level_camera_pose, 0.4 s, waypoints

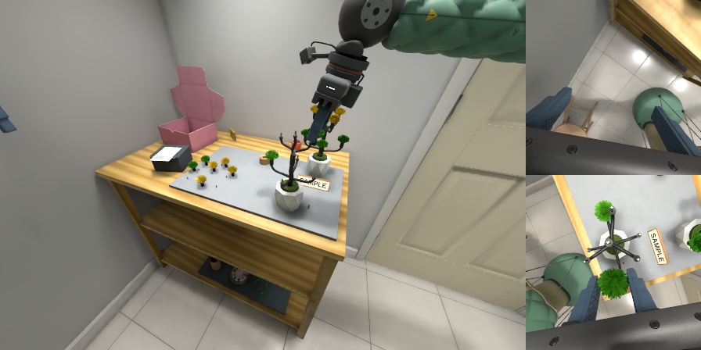R 122 155 393, -20 97 12, 51 0 86, 37. L -623 137 383, 0 100 0, 100 0 -1, 110. Base. Head 1 35. Camera 421, 0 57 82, 100 0 0
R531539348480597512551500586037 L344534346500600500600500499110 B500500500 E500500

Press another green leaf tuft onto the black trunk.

R535555348480597510543500590020
